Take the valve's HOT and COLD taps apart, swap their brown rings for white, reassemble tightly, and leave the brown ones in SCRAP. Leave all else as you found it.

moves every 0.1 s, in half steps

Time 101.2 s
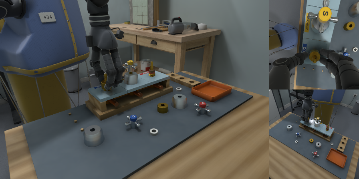C526 R476561392500600500563500422036t500470676i515528678m485529678e406426324

R501490504500582500500e497506495
R501492504500594500500e497504497
R501492504500598500500e495506495
R501496504500600500500e496512493
R502498502500600500500
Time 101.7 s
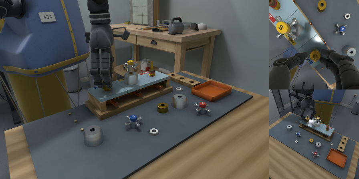C526 R476559392500600501482501402037t500470677i515529678m485529678e406427323

R500498502500600500500
R500498502500598500500e499512494
R500498502498598500500
R500498502498600500500e499508496
R500498502500600500500
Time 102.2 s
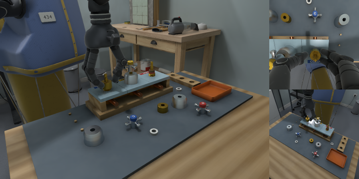C526 R477560392500600500412500453037t500470677i515529678m485529678e406430322

R500496502500600500500e494512491
R498496500500600500500
R498498502500600500500e496510493
R498498502500598500500
R500498502500598500500e499512496
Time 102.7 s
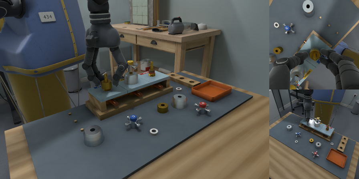C526 R477559391500600501408500539037t500470677i515529678m485529678e406432320

R498498502500600502500
R498498502500600502500e497510495
R498498500498600500500
R498498502498600500500
R498498502500600500500e494512493
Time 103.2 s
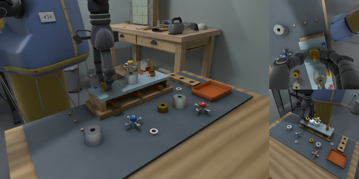C526 R476560391500600501474499597037t500470677i515529678m485529678e406434319

R498496502500598500500
R498496502500598500500
R497498505500600500500e497512495
R497500503500600500500
R499498504498600500500e499508494
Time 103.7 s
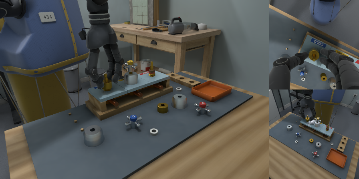C526 R476560391500600501559499580037t500470677i515529678m485529678e405436318

R498498502500600500500
R499498504500598500500e497510495
R499502504500598500500
R499502504500596500500e499510496
R499504504500586500500
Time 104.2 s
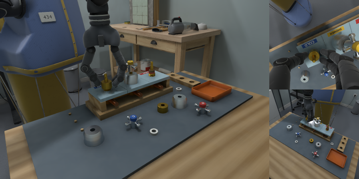C526 R476560391500600501600500506037t500470677i515529678m485529678e406438317

R499504504500566500500t500505500i500495500m500495500
R498502502500534500500
R500498502t500505500m500495500
Rt500500499i500495500m500495500
Ri500495500m500495500
Ri500495500m500500499
Rt500502499i500499499m500498499
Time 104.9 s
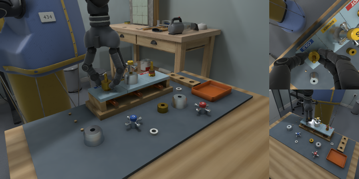C526 R476561392500600501599500484029t500471676i515521678m485523678e406439317

Rt500512497i500493497m500491497
Rt500519494i500488496m500486496
Ri500488496
R498496502500490500500m500487496
R500496502500464500500e496496501
R500496502500436500500
R500496502500414500500t500517494i500488496m500486496
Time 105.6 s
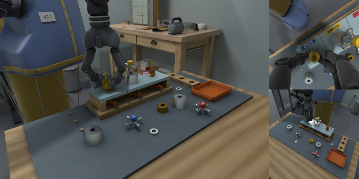C526 R476561392500600501600500508025t500474676i515520678m485522678e406438317

R500496500500404500500t500520493i500486495m500484495e496498501
R500496500500400500500t500522491i500484494m500482493
R502496502500400500500t500523491i500483494e497494503
R502496502500400500500m500482493
R502496502500400498500i500484494e497494503
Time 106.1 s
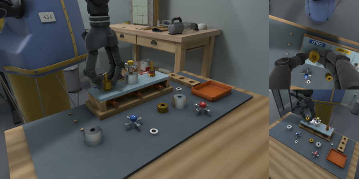C526 R476561391500600501558499582024t500474676i515520677m485521678e406437318

R504496501500400498500
R504496501500398500500e498494502
R504496501500398500500
R505496503500400498500e497494503
R505496503500400498500
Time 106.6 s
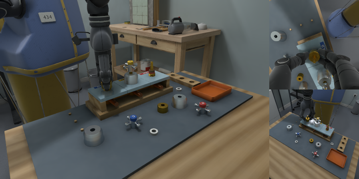C526 R476561391500600501472499596024t500474676i515520677m485521678e406435319

R507496503500400500500e500494502
R507496505500400500500
R505496505500400498500e498494502
R506496507500398498500
R504496507500398498500e497494503
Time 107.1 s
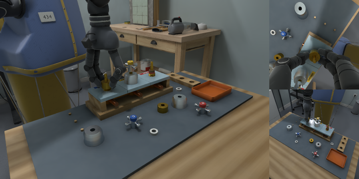C526 R476561391500600500407500538024t500475676i515521678m485522678e406433320

R504496507502400500500e497494503
R504496507502400500500e497496503
R502496508500400500500e498498500
R502496508500400498500e496498501
R500496508502398498500e494496501
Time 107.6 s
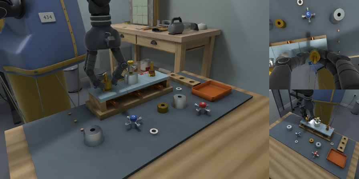C526 R476561391500600500413500451024t500476676i515521678m485523678e407430322

R500496508502398500500e494496499
R500496508500400500500e498496500
R499496506500400500500i500482493m500480493e496498499
R499496506502400500500
R497496507502398500500e492498500
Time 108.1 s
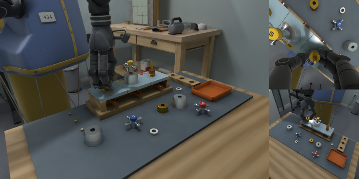C526 R476561392500600500484500401024t500476676i515521678m485523678e407429323

R497496505502400500500
R497496505500400500500e496494501
R499496504500406500500
R499496504500416500500e496494501
R498496502502440500500
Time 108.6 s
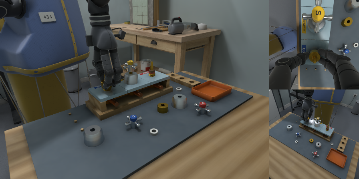C526 R476561392500600500564500423024t500475676i515521677m485523678e407426324

R498496502500470500500
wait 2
Rt500516494i500487495m500485495
Rt500506499i500495499m500495499
Rt500499500i500501500m500501500
Rt500498500i500502500m500502500
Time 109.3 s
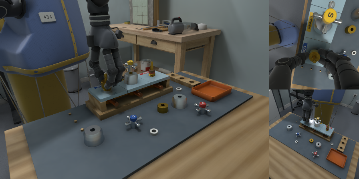C526 R476561392500600500573500432026t500474677i515522678m485523678e406426324

Rt500497500i500503500m500503500
Rt500497500i500504500m500504500
hold
Rt500499500i500503500m500503500
Ri500503500
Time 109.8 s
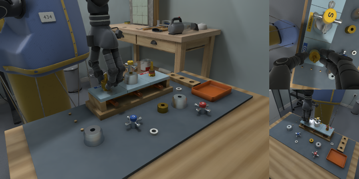C526 R476561392500600500573500432035t500470677i515527678m485529678e406426324

hold
R501498504500504500500t500499500
R501496504500528500500
R500492502500558500500e492506493
R500490502500582500500e490504494
R501490504500592500500e493506495
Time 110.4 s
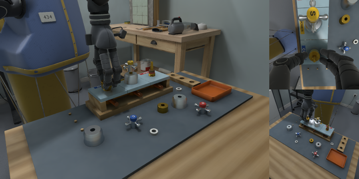C526 R476560392500600500545500410037t500469677i515529678m485529678e406426324

R501494504500598500500e496510493
R501496504500600500500
R501498504500600500500
R500498502498598500500e499512494
R500498502498598500500
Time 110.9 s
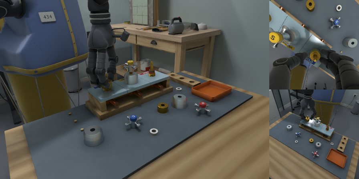C526 R476559392500600501458501409037t500469677i515529678m485529678e406428322

R501496504500600500500e497508495
R500498502500600500500
R500498500500600500500e494510493
R500498500500600500500
R500496502498600500500
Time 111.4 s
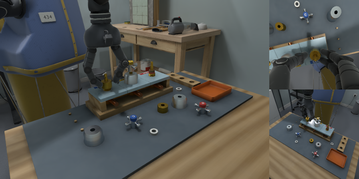C526 R477559392500600501403500476037t500469677i515529678m485529678e405430321

R498498502498598500500e499510494
R500498502500598500500
R498498502500600500500e494510493
R498498502500600500500
R498498502498600500500e499510494
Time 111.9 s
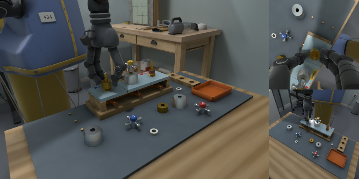C526 R477559391500600501421500561037t500469677i515529678m485529678e405432320

R498498502500600502500
R498496502500600500500e494510493
R498498500500598500500
R498496502498598500500e496508493
R498498502500600500500
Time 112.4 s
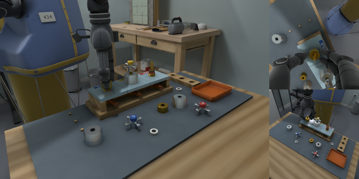C526 R476559391500600500499500600037t500469677i515529678m485529678e405435319

R499498504500600500500e497508495
R497498503500600500500
R497498505500600500500e497508497
R497498505500600502500
R498498502500598502500
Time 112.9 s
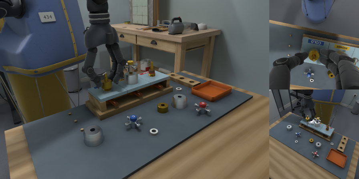C526 R476559391500600501578500563037t500469677i515529678m485529678e405436318

R498502502500598500500e496516493
R499504504498596500500
R499504504498586500500e501510496
R501504504500568500500t500505500i500495500m500494500
R499502504500538500500
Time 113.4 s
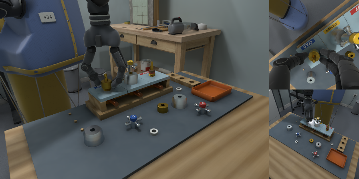C526 R476561391500600500599500489036t500470677i515528678m485528678e406439317

Rt500505500i500495500m500494500
Rt500499500i500495500m500494500
Ri500495500m500499500
Ri500495500m500499499
Rt500508498i500497499m500494498
Rt500517495i500491496m500487496
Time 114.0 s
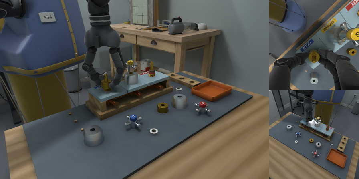C526 R476561392500600500599500484027t500473677i515521678m485523678e406439317

R498496502500492500500t500520493i500488495m500485495
R500496502500468500500t500517494i500487495m500485495e493498497
R500496502500440500500t500517494m500485495
R500496502500418498500t500519493i500486495m500483494e494496499
R500496500500406498500t500522491i500484494m500481493
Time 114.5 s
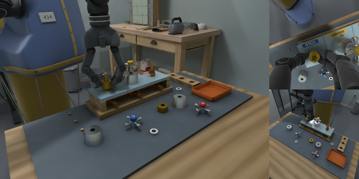C526 R476561391500600501596500530025t500474676i515520677m485522678e406438318

R502496500500402500500t500524490i500483493m500480492e494496499
R502496500500402500500
R504496501500404500500e496494501
R504496501500402500500i500483494
R504494501500402500500e496494501
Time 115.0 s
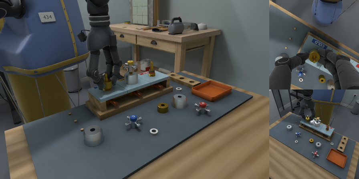C526 R476561391499600501538500592024t500474676i515520677m485522678e406436318

R504494501500402498500
R504496501500402498500e496494501
R505496503500402498500
R507496503500400500500e498492502
R507496503500398500500
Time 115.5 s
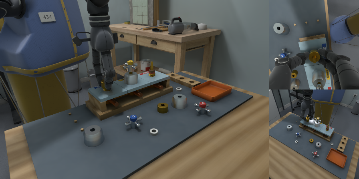C526 R476561391499600501452499588024t500475676i515520678m485522678e406435319

R507494505500398498500e499492504
R505496505500398498500
R506496507500398498500e498494502
R506494507500398500500e498494502
R504494507500398500500e498494502
